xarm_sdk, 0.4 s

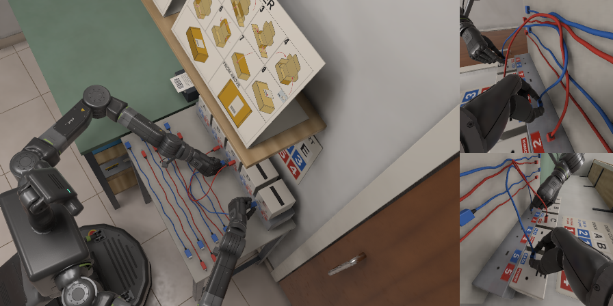R 657 -202 128, 82 0 -58, 0 100 1, 4, tips 15 34 125, 15 63 126, 6 44 64, -10 43 57, -22 41 52. L 657 20 47, 83 -1 -56, 0 100 -1, 6, tips 15 -31 125, 15 -60 126, 7 -44 64, -10 -43 57, -22 -41 52. Base. Camera 269 -489 1544, 27 32 -91, 86 -50 8
right.set_servo_cartesian([657.0, -201.6, 128.4, 179.1, 54.8, 179.1])
right.set_gripper_position(37)
right.move_thumb(15.1, 34.1, 124.5)
right.move_index(15.3, 62.7, 126.0)
right.move_middle(6.4, 44.0, 64.4)
right.move_ring(-10.2, 42.6, 57.0)
right.move_little(-21.6, 40.9, 52.2)
left.set_servo_cartesian([657.1, 19.7, 46.9, -178.7, 55.7, -179.1])
left.set_gripper_position(51)
left.move_thumb(15.0, -31.5, 124.7)
left.move_index(15.5, -60.2, 125.7)
left.move_middle(6.8, -44.4, 64.0)
left.move_ring(-10.1, -42.9, 57.2)
left.move_little(-22.1, -41.0, 52.0)
base.move(0.0, 0.0, 0.0)

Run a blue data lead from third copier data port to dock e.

right.set_servo_cartesian([665.8, -201.3, 126.2, 179.0, 53.4, 179.1])
right.set_gripper_position(0)
right.move_thumb(16.0, 41.5, 122.5)
right.move_index(16.9, 54.5, 123.6)
right.move_middle(6.3, 44.4, 64.0)
right.move_ring(-10.3, 42.8, 56.9)
right.move_little(-21.6, 41.4, 51.8)
left.set_servo_cartesian([666.1, 20.2, 45.7, -177.7, 55.6, -178.3])
left.set_gripper_position(0)
left.move_thumb(15.8, -38.7, 123.0)
left.move_index(16.5, -53.3, 123.6)
left.move_middle(6.8, -44.4, 64.1)
left.move_ring(-10.1, -43.0, 57.2)
left.move_little(-21.8, -40.9, 52.1)
base.move(0.1, 0.0, 0.0)
